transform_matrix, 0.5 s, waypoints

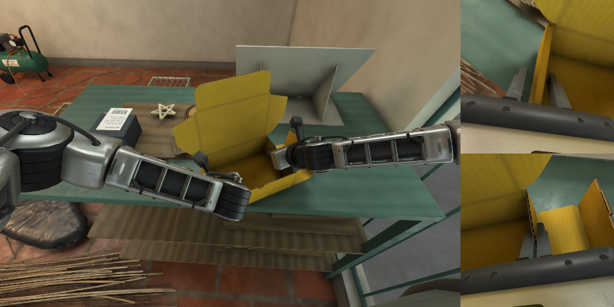R 500 -233 849, 69 16 -70, 22 -98 0, 2. L 429 -22 856, 68 15 -72, 22 -98 0, 35. Base. Head -12 49. Camera 115 -16 1329, 65 -14 -75, -21 -98 0
right matrix: 0.689 0.219 0.691 0.500 0.151 -0.976 0.159 -0.233 0.709 -0.005 -0.705 0.849; gripper: 0.002
left matrix: 0.700 0.215 0.681 0.429 0.157 -0.977 0.147 -0.022 0.697 0.004 -0.717 0.856; gripper: 0.035
base: 0.000 0.000 0.000
head: -0.208 0.849

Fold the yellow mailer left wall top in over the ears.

right matrix: 0.666 0.227 0.710 0.493 0.147 -0.974 0.173 -0.236 0.731 -0.011 -0.682 0.871; gripper: 0.050
left matrix: 0.771 0.214 0.600 0.426 0.173 -0.977 0.127 -0.022 0.613 0.006 -0.790 0.894
